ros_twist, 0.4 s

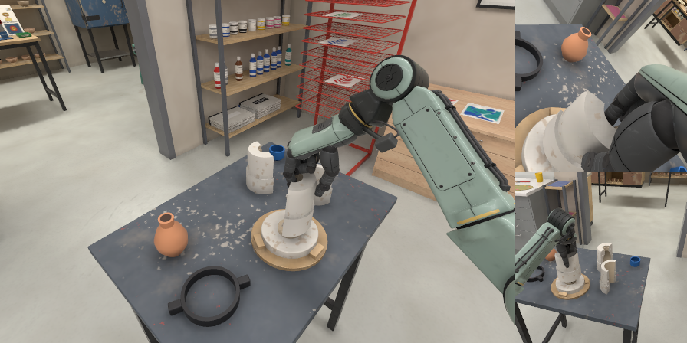R 476 -47 991, 0 -3 -100, 85 52 -2, 15, tips 20 32 149, 20 79 150, 8 54 76, -14 52 68. Base. Camera 211 344 1364, 59 -55 -59, -68 -74 1

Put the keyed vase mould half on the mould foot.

twist: {linear: {x: -0.025, y: -0.014, z: -0.009}, angular: {x: -0.01, y: 0.00, z: 0.19}}
gripper: {position: 0.000}
thumb: {thumb_x: 0.000, thumb_y: 0.000, thumb_z: 0.000}
index: {index_x: 0.000, index_y: 0.000, index_z: 0.000}
middle: {middle_x: 0.000, middle_y: 0.000, middle_z: 0.000}
ring: {ring_x: 0.000, ring_y: 0.000, ring_z: 0.000}
cmd_vel: {linear: {x: 0.000, y: 0.000}, angular: {z: 0.000}}
